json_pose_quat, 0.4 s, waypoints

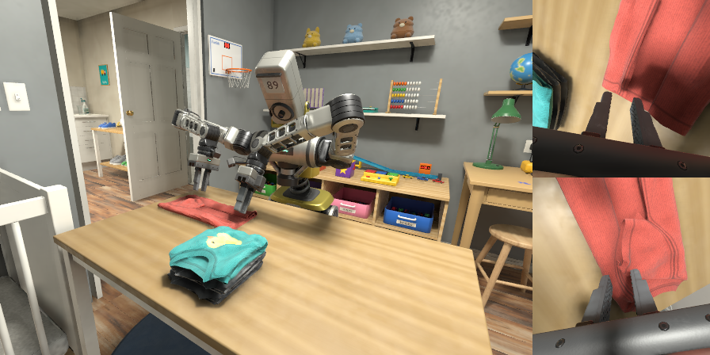R 342 -206 838, 31 2 -95, 94 -12 31, 26. L 404 34 832, 54 -1 -84, -84 -10 -54, 26. Base. Camera 1020 515 1143, -82 -52 -26, -54 84 2
{"right": {"position": [0.342, -0.206, 0.838], "rotation": [0.098, 0.737, 0.657, 0.122], "gripper": 0.026}, "left": {"position": [0.404, 0.034, 0.832], "rotation": [0.186, -0.712, 0.643, -0.211], "gripper": 0.026}, "base": [0.000, 0.000, 0.000]}

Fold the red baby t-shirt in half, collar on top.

{"right": {"position": [0.360, -0.182, 0.865], "rotation": [0.055, 0.833, 0.544, 0.082], "gripper": 0.029}, "left": {"position": [0.368, 0.038, 0.855], "rotation": [0.121, -0.812, 0.538, -0.191], "gripper": 0.029}}
